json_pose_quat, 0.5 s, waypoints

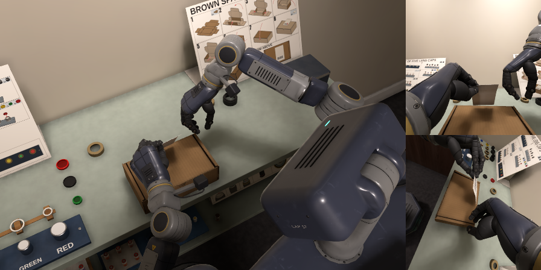R 550 -64 934, -12 -10 -99, 27 95 -13, 14, tips 15 32 124, 21 61 125, 4 61 126, -13 63 122, -27 64 109. L 521 76 968, 72 -48 -50, -67 -32 -67, 0, tips 14 -42 124, 21 -50 126, 2 -53 125, -13 -47 121, -28 -49 109. Base. Camera -99 283 1758, 57 -31 -76, -50 -87 -2
{"right": {"position": [0.550, -0.064, 0.934], "rotation": [0.054, -0.138, -0.987, 0.060], "gripper": 0.014, "thumb": [0.015, 0.032, 0.124], "index": [0.021, 0.061, 0.125], "middle": [0.004, 0.061, 0.126], "ring": [-0.013, 0.063, 0.122], "little": [-0.027, 0.064, 0.109]}, "left": {"position": [0.521, 0.076, 0.968], "rotation": [0.072, -0.643, 0.579, -0.497], "gripper": 0.000, "thumb": [0.014, -0.042, 0.124], "index": [0.021, -0.050, 0.126], "middle": [0.002, -0.053, 0.125], "ring": [-0.013, -0.047, 0.121], "little": [-0.028, -0.049, 0.109]}, "base": [0.000, 0.000, 0.000]}

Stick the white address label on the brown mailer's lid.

{"right": {"thumb": [0.015, 0.031, 0.124], "index": [0.021, 0.061, 0.126]}, "left": {"position": [0.505, 0.077, 0.938], "rotation": [0.072, -0.637, 0.590, -0.491], "thumb": [0.020, -0.075, 0.106], "index": [0.019, -0.026, 0.113], "middle": [0.005, -0.041, 0.119]}}
